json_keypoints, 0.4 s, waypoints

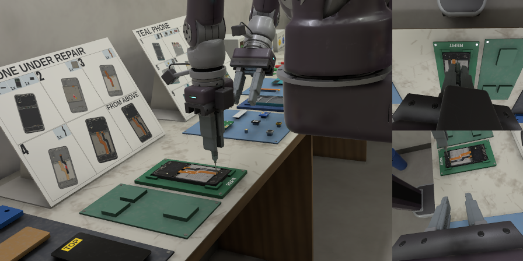R 370 -228 118, 0 67 -75, 100 1 1, 32. L 348 -25 88, 1 0 -100, 19 98 0, 12. Base. Camera -75 730 428, 49 -80 -34, -87 -49 -9
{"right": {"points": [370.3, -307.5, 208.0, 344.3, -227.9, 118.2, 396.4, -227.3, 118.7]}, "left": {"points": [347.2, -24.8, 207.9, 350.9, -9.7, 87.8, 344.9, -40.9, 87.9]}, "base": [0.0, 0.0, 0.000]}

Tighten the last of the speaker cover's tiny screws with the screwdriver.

{"right": {"points": [370.4, -307.4, 207.9, 344.4, -227.8, 118.1, 396.5, -227.3, 118.6]}, "left": {"points": [347.6, -25.4, 210.0, 348.1, -15.5, 90.0, 348.3, -35.8, 90.0]}, "base": [0.1, 0.1, 0.000]}
